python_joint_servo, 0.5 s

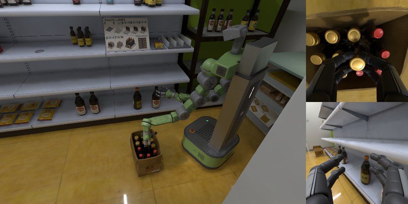R joints -51 8 11 72 83 31 -10, 571 232 556, 91 41 1, 41 -91 0, 64, tips 18 -40 147, 18 40 147, -18 40 146, -18 -40 146. L joints 65 12 17 57 32 -103 -63, 268 611 295, 0 0 -100, -87 50 0, 11, tips 20 13 144, 18 -14 145, -18 -16 145, -18 18 146. Torso joints 313. Base. Camera -497 1189 1489, 61 -51 -60, -62 -78 3
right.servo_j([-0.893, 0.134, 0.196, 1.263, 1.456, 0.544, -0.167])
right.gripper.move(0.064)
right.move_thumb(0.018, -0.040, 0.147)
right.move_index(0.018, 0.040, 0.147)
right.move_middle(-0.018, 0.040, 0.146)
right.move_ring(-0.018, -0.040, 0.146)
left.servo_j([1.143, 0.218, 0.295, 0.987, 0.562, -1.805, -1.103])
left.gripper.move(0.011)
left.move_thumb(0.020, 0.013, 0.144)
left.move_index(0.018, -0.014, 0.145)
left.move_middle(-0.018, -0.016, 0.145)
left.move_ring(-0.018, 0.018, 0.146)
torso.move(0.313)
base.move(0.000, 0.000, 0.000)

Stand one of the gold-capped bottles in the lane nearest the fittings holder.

right.servo_j([-0.893, 0.134, 0.195, 1.263, 1.454, 0.543, -0.164])
left.servo_j([1.144, 0.074, 0.645, 1.124, 0.860, -2.332, -0.807])
left.gripper.move(0.000)
left.move_thumb(0.019, -0.014, 0.127)
left.move_index(0.018, 0.026, 0.116)
left.move_middle(-0.018, 0.026, 0.116)
left.move_ring(-0.018, -0.026, 0.116)
